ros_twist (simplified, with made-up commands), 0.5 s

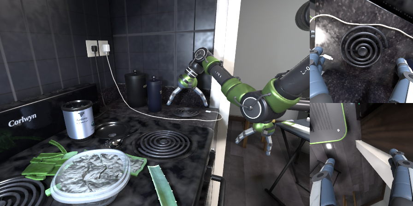R 226 -218 760, 29 1 -96, 96 2 29, 126, tips 0 -75 146, 12 74 147, -12 74 147. L 546 -151 967, 0 0 -100, 96 29 0, 126, tips 0 91 135, 12 -90 136, -12 -90 136. Camera 347 693 1254, 39 -87 -31, -92 -40 -3

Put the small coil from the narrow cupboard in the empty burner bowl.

right_twist: {linear: {x: 0.000, y: 0.000, z: 0.000}, angular: {x: 0.00, y: 0.00, z: 0.00}}
right_gripper: {position: 0.126}
right_thumb: {thumb_x: 0.000, thumb_y: 0.000, thumb_z: 0.000}
right_index: {index_x: 0.000, index_y: 0.000, index_z: 0.000}
right_middle: {middle_x: 0.000, middle_y: 0.000, middle_z: 0.000}
left_twist: {linear: {x: -0.001, y: 0.000, z: -0.047}, angular: {x: 0.00, y: 0.00, z: -0.01}}
left_gripper: {position: 0.126}
left_thumb: {thumb_x: 0.000, thumb_y: -0.019, thumb_z: 0.011}
left_index: {index_x: 0.000, index_y: 0.017, index_z: 0.010}
left_middle: {middle_x: 0.000, middle_y: 0.017, middle_z: 0.010}
